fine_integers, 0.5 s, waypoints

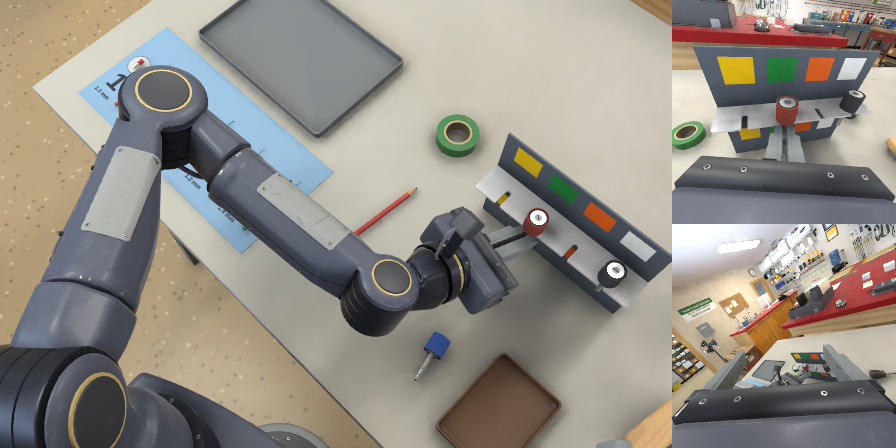R 331 -195 1169, 81 59 -7, 51 -75 -42, 110. L 547 6 862, 87 -30 -38, -33 -95 0, 5. Camera 174 -66 1623, 28 31 -91, 67 -74 -4
33089,-19494,116919,-18892,-1869,-15243,11000,54717,625,86177,24402,-4116,16274,458

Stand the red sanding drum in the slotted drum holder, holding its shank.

33079,-19408,116938,-18884,-1876,-15248,11000,55647,663,85878,24417,-4084,16289,0
